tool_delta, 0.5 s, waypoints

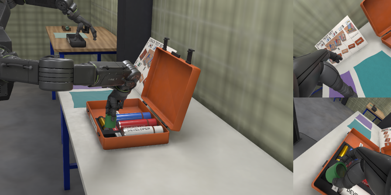R -108 496 1218, -9 98 -19, -32 15 93, 35, tips 12 13 105, 20 61 105, 5 61 105, -9 35 47, -18 35 43. L -293 302 1761, 0 100 0, -90 0 -44, 81, tips 13 11 103, 20 -89 104, 5 -90 105, -8 -33 56, -18 -32 50. Base. Camera 607, 2 32 95, 100 -5 0

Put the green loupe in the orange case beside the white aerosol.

R493511537501505501485t501519496i499490498m500491497r500500500l500500500 L500500500t500500500i500500500m500500500r500500500l500500500 B500500500
